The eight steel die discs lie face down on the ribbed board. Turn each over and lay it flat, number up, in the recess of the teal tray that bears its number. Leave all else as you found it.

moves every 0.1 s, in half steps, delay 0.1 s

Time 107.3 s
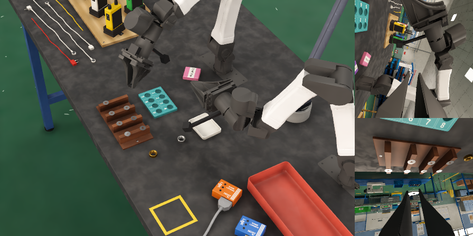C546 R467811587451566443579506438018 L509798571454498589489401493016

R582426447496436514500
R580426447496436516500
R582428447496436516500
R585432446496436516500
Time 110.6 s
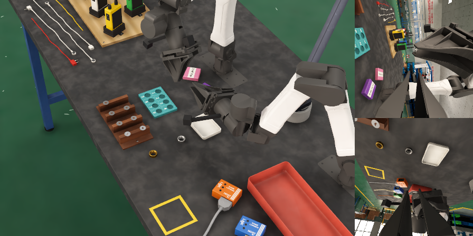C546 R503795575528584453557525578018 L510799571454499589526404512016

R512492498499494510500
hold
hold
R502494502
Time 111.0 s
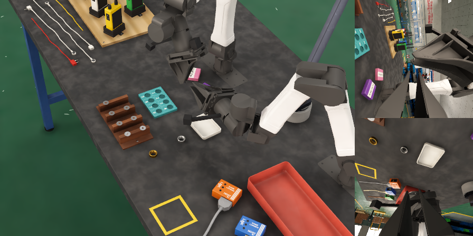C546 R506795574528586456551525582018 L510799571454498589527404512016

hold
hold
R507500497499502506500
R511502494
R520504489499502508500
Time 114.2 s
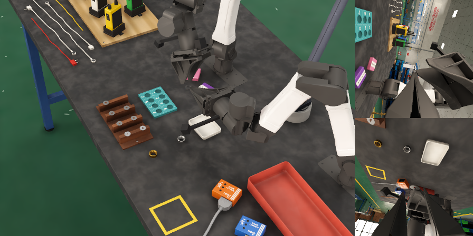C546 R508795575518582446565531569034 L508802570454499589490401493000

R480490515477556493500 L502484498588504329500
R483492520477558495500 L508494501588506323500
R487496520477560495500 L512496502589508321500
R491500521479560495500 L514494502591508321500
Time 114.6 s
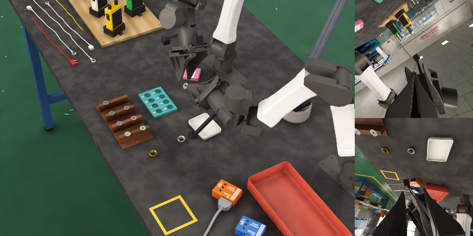C546 R506795578508576436580533550034 L507799570453497588432437462000

R495504518477560493500 L516498502591508321500
R501504510477560493500 L514510504589508317500
R505504505477560493500 L513522506587510319500
R510502497475558492500 L511522506581510330500
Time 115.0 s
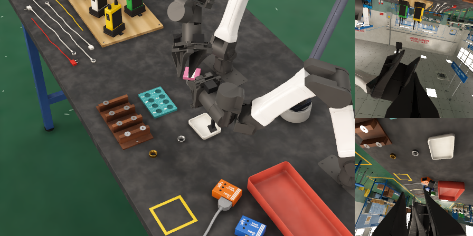C546 R507796581494571430590534526034 L507796569453495588412511454000

R509500491475558492500 L509514505572508351500
R506498487475558492500 L508504503560508377500
R503496482475554492500 L504496501548506406500
R499496480479548493500 L500492498536504431500
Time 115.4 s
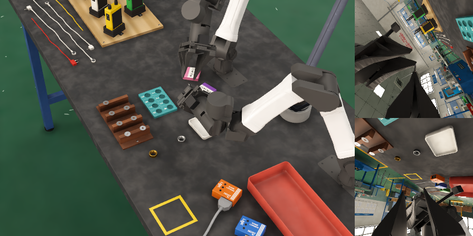C546 R510797581481565426595532504034 L508800570453498588443577471000

R497502481 L497490495527502453500
R496510485493524495500 L495492495519502468500
R495514491499514496500 L493494495513502480500
hold
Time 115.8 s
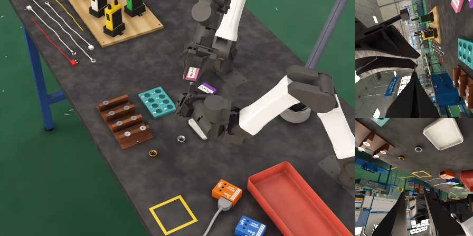C546 R512797579472561426595529488034 L509799571454499589466593483000

hold
hold
hold
R498488486495502503500
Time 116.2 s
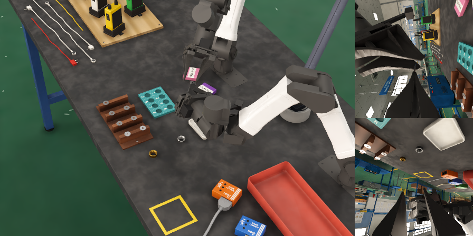C546 R511798579470561427595528484034 L509799571454499589473595487000

R498470473493502505500
R502460462491498507500
R506456456491496509500
R504454456490494511500
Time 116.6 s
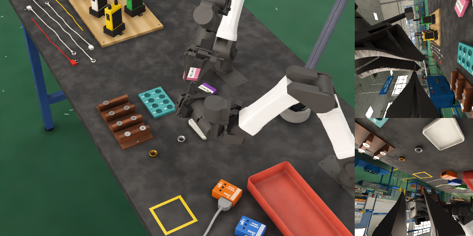C546 R512797577470562427595529486034 L509799571454499589473595487000

R503462464492494511500
R500472476495496509500
hold
hold
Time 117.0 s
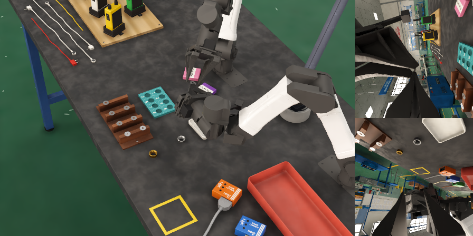C546 R513794573471560425594531488034 L509799571454499589473595487000

R496478487
hold
hold
R496478487495498505482
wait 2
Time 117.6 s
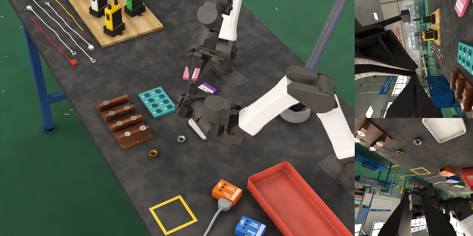C546 R513794573471560425594532488018 L509798571454498589473595487000

hold
hold
R494480489495500505497
hold
hold
L494504497502502500516
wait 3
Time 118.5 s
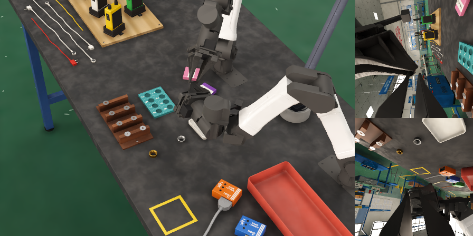C546 R513794573470560425594532488018 L509798571454498589473595487016

R500492502497498504500
R506514527502496498500
R505532549505500493500
R496548566502508488500
R478564570503520482500
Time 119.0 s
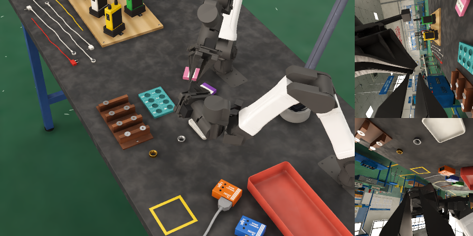C546 R513794575471559425594531487018 L509798571454498589473595488016

R458574554499530480500
R443578532497536477500
R430578512493540477500
R423574499489542478500
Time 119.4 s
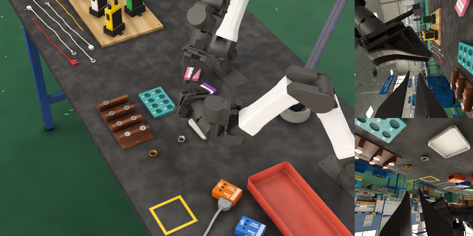C546 R507804585464563431593524474018 L509798571454498589473595488016

R418572492489544480500
R418574492489544480500
R420576496491546480500
R423580499493550481500
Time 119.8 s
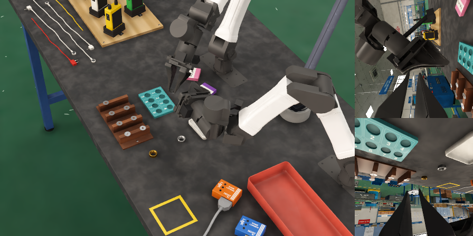C546 R496816586457567439588515455018 L509798571454498589473595488016

R433580504495552481500
R443568500494552483500
R453546491492550487500
R466530487494546487500
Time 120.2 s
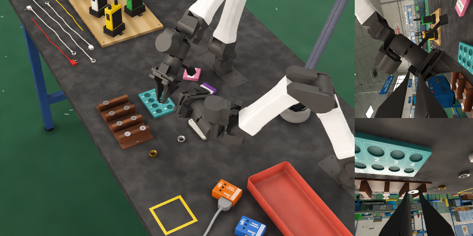C546 R487827586453572449578507438018 L509798571454498589473595488016

R481524493498540486500
R490516497500530488500
R490504497499522492500
hold
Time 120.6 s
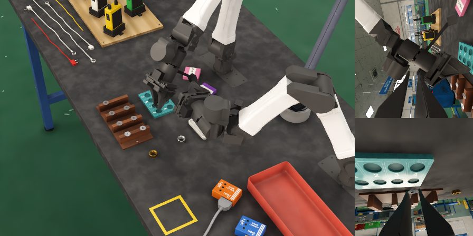C546 R486832586451575456568502427018 L509798571454498589473595488016

hold
R503504492501502494500
R507512491499498490500
R510516489499496490500
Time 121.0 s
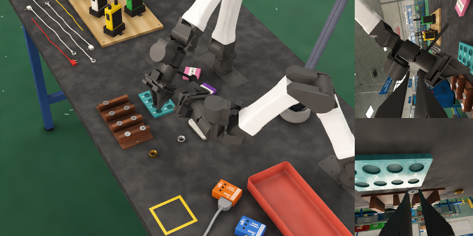C546 R485833586450576458565501424018 L509798571454498589473595488016

R512518490500496488500
hold
hold
hold
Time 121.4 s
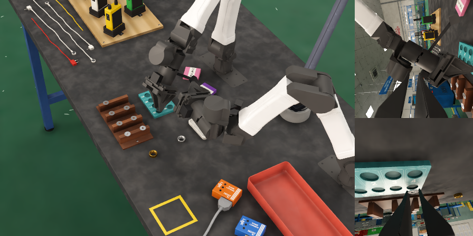C546 R487835586454578458566499425018 L509798571454498589473595488016

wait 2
R491498493500502502500
R483496493499504506500
R481494493
R481494493
hold
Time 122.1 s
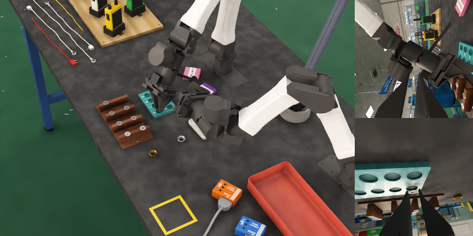C546 R486836586454578458566499425018 L509798570454498589473595488016

hold
hold
R487494492499502504508
hold
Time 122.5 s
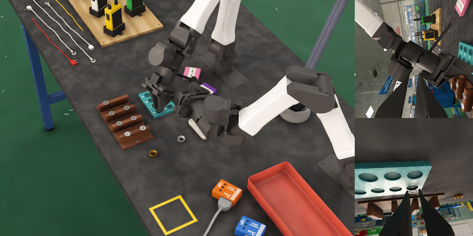C546 R486836586453578458566499425020 L509798570454498589473595488016

R489490494 L494506497500500502500
R496474499500502502500 L498514498495498509500
R501454506502502500500 L500522500484496524500
R495428507502504500500 L502524502467496558500
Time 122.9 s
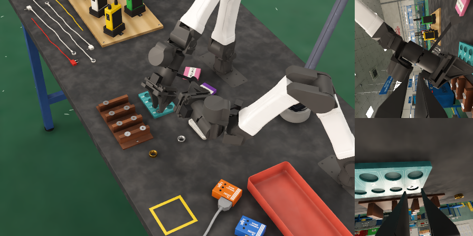C546 R486835586453578459566500425026 L509798570454498589472595487016

R479404507499506504518 L502522502448496593500
R452400499497508506500 L502514500433496624500
R426412495497510508500 L502500502422496644500
R400442492497510508500 L501484504418498660500
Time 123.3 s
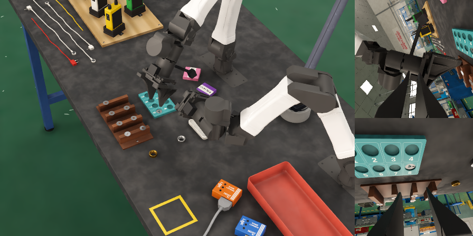C546 R484826585452577458565500424044 L509803570453500588450582473016

R383474487497508506500 L498482502415498665500
R381510485497508506500 L496490499413498665500
R387532486495510507500 L493498495411496665500
R416552492495516509500 L491498495411496667500
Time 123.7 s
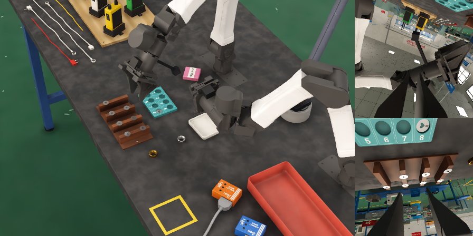C546 R467820584446575461559500419044 L510802571454499589412511454016

R447566500497520508500 L491492495413496669500
R476564500497516506500 L491482495412496671500
R497564504500514500500 L491472495416498674500
R506552503 L491464495424498661500
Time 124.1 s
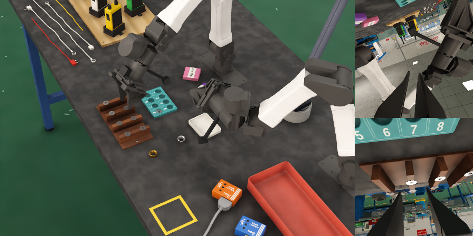C546 R460828584442573464554501416044 L510806571454503589428440465016

R504534501 L490460497435498640500
R498518498 L492466497452498606500
L496480499
hold
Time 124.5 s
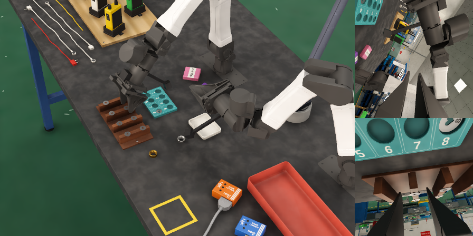C546 R461831584442574466552501414044 L509801571453500588475404487016

hold
R504516501502502498472
hold
hold
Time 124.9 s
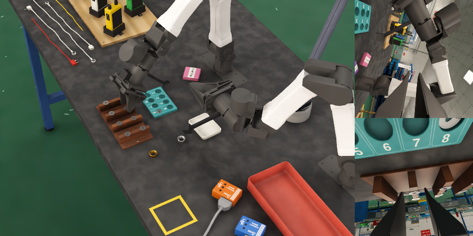C546 R460831584441573465552501414026 L509799570453499588487401492016

hold
R506514499502500498500
R506500499502492500500
R507482497500482502500
R507464495499472504500
R509446493499464504500
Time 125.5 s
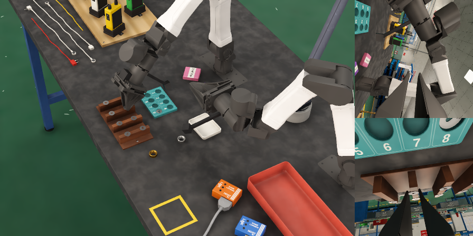C546 R460831584442573465552501415018 L509799571453499588488401492016

R520424491499454508500
R526404486497448510500
R540390477494442513500
R555390470496438514500
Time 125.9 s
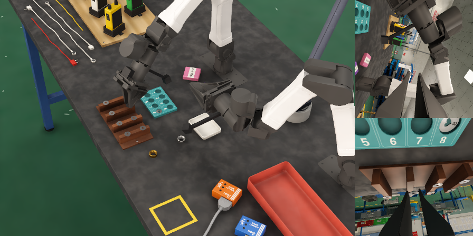C546 R463826583447573457565502424018 L509799570453499588488401493016

R572400464496436512500
R585412460498434512500
R593422455499432510500
R598426454499432510500
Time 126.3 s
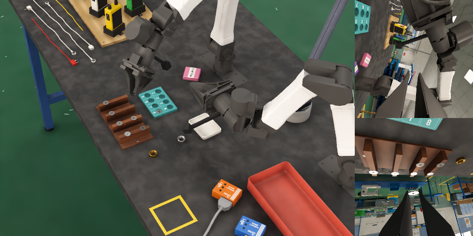C546 R467814580453569444579505439018 L509799571453499588488401493016

R595426455498432512500
R595424455498434512500
R595424455498434514500
R595426455498434514500
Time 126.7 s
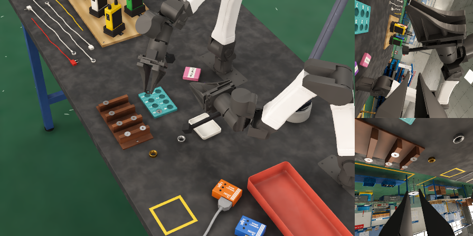C546 R481804573470566432594509467018 L509799571453499588488401493016

R594432453498434512500
R594440451501436510500
R594448449501436508500
R593454445503436508500
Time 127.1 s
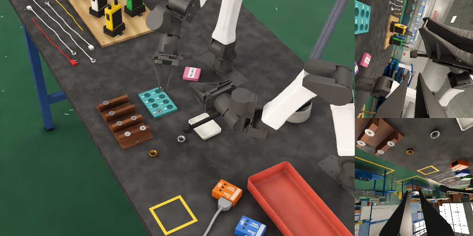C546 R492795566486565425599514494018 L509799571453499588488401493016

R589462444503436507500
R579470445503436507500
R562480452501444506500
R542484460501452506500
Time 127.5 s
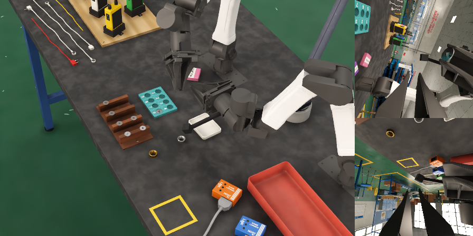C546 R504788558504564423596519521018 L509799571453499588488401493016

R528490472
hold
hold
hold
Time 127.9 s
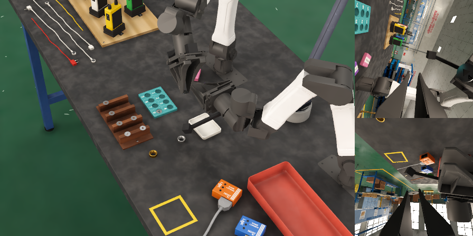C546 R508786553514564424591522535018 L509799571453499588488401493016

hold
hold
R501500508505480505500 L502514502492498515500
R495502523511470510500 L502510502484498528500
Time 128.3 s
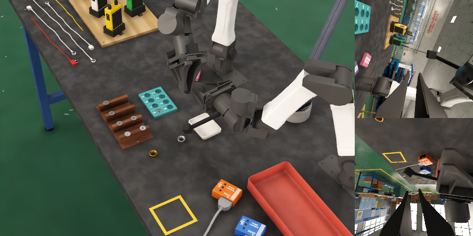C546 R508787553516564425590522538018 L509799571453499588488401493016

R482504542516460514500 L502510502478498541500
R475506559519454519500 L504512503473498549500
R475512573521452521500 L505514505472498553500
R484520583521450521500 L505516505472498551500
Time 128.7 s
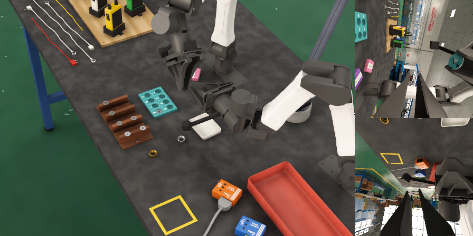C546 R505786557520569431582527550018 L509798570453499588503400500016

R497530589523452522500 L505518505475498545500
R507536590525454524500 L503518505479498535500
R520542584525456526500 L503516505
R533546578526458528500 L503514505489498517500
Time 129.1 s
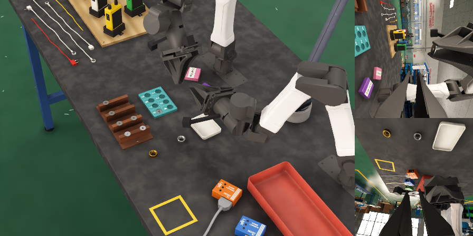C546 R503789567524578442568529567018 L509800571453499588521403510016

R546540557525462526500
R548524529519466523500
R542512500
R530508488504486511500
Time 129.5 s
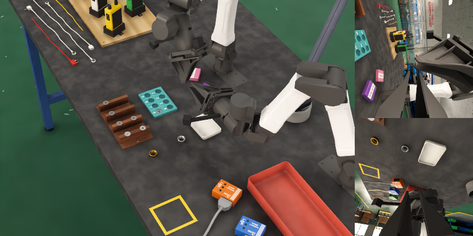C546 R509795574525585454553527580018 L509799571453499588526404513016

R515506492
hold
hold
hold
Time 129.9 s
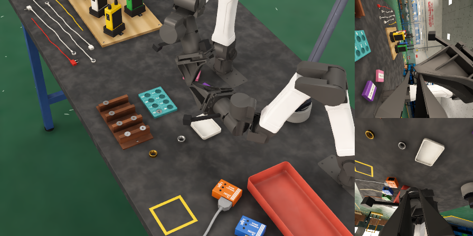C546 R512795572526586457549527583018 L509799571452499588526404513016

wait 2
R492510497501502504500
R487518494503502505500
R485520494505502505500
R486520496506502503500
